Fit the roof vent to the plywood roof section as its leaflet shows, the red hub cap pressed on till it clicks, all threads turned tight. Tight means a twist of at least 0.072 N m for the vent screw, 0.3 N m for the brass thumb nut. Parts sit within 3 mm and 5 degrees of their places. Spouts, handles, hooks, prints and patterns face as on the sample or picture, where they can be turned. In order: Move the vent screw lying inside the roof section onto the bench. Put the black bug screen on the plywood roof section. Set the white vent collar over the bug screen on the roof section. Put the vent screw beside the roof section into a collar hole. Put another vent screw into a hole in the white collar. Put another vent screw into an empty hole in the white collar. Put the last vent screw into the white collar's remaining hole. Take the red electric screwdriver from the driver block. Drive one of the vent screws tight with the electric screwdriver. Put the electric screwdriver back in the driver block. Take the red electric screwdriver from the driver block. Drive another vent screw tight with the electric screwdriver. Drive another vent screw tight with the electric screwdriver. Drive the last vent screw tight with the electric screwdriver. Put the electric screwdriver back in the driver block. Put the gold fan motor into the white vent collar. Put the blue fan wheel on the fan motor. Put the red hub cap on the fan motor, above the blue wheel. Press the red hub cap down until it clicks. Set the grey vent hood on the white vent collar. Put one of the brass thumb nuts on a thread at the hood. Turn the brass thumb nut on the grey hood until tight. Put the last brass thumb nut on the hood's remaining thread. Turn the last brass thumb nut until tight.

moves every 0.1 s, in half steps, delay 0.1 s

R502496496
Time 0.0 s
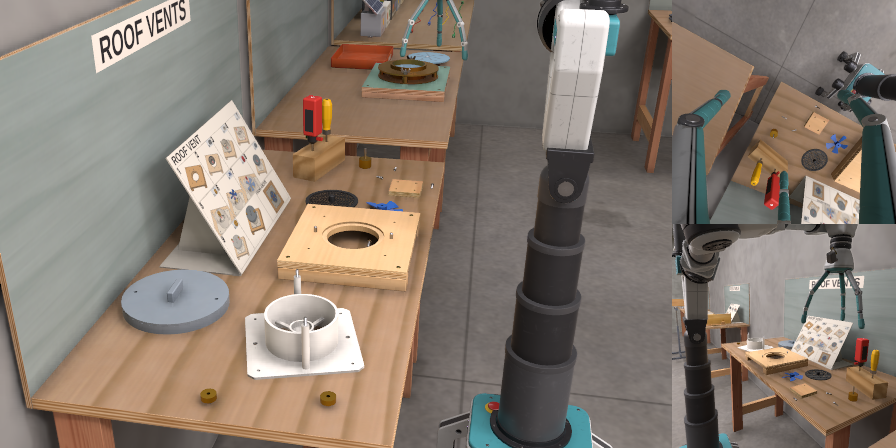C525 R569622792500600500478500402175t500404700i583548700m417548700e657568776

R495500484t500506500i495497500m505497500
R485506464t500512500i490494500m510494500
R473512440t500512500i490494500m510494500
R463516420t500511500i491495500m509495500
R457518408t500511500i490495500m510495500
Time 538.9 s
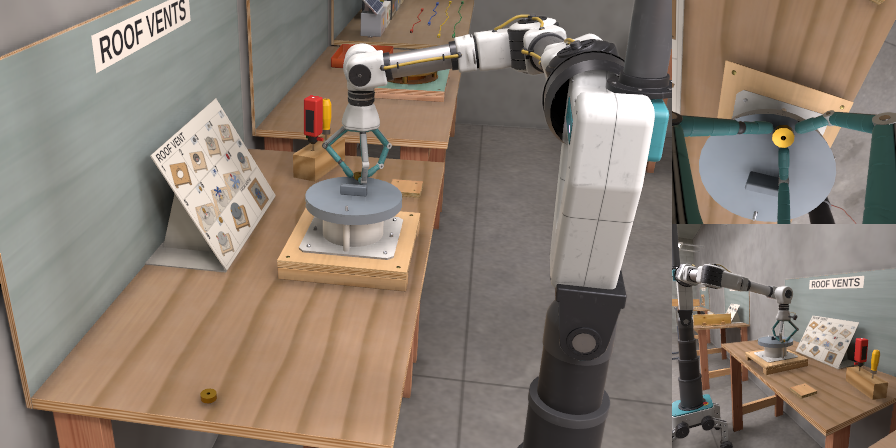C525 R514674675500600499592499461033t500477667i520511667m480511667e599583643

hold
Rt500504500i496498500m504498500
R500498497
Rt500504500i496498500m504498500
Rt500503499i497498499m503498498
Rt500511493i487492492m513492492
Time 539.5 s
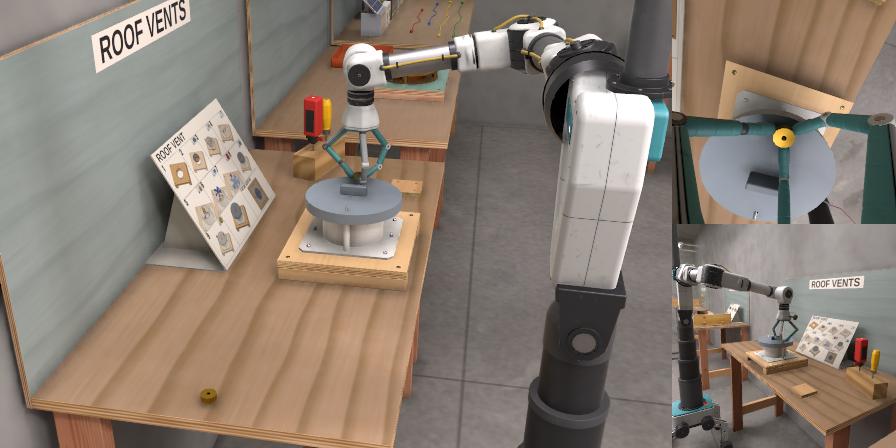C525 R514674675500600499592499461025t500481667i516510667m484509668e599584643

Rt500518488i480488486m521488486
R500496497500524500500i480488487
R502496496500568500500t500515492i481488489m519490489
R502494496502606499500t500513493i483489490m517490490
R503494498502630499500i483490491m516490491
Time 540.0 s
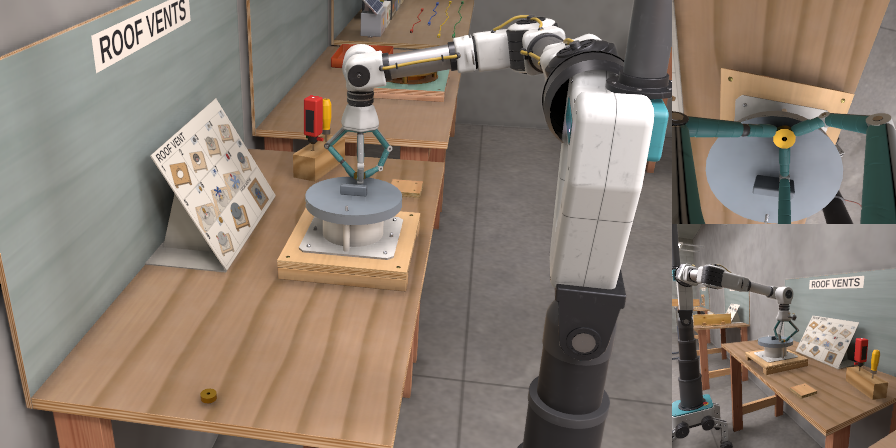C525 R514675675500600499577499437021t500483665i515508666m486509666e599584643

R503494498502640499500t500512494i483491491m515490491
R502494496502642499500
R502494496500644500500t500513493i482491490
R502496496500644500500t500515491i481490488m518489489
R502496496500644500500t500516490i479489487m519488487
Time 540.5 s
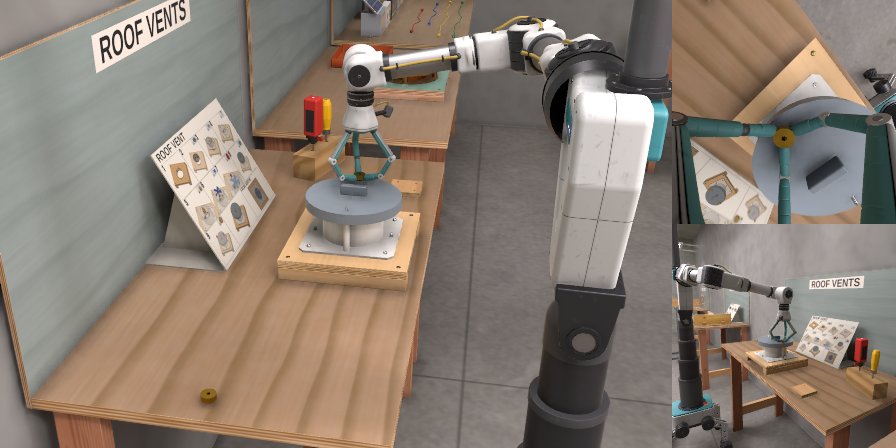C525 R514675675500600499490499400021t500483665i515509666m486509666e600584643

R502494496500644497500t500517490i478488486m520487487
R502494496500644497500
R502494496502644499500
R502494496502644499500t500516491i479489487m520488488e497500500
R502494496500644500500
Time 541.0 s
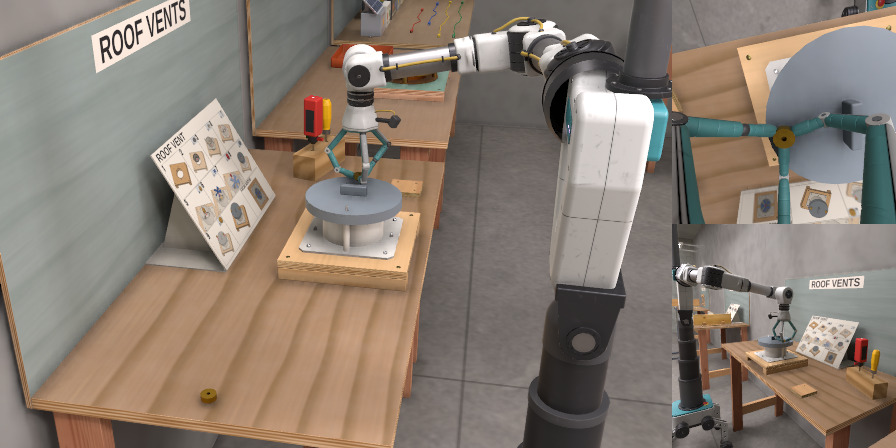C525 R514675675500600499411500454020t500483665i514509665m486508666e600585643

R502494496500644500500
R502494496500644500500t500515491i480489487m519489488
R502494496500644497500
R502494496500644497500
R500494497502644499500
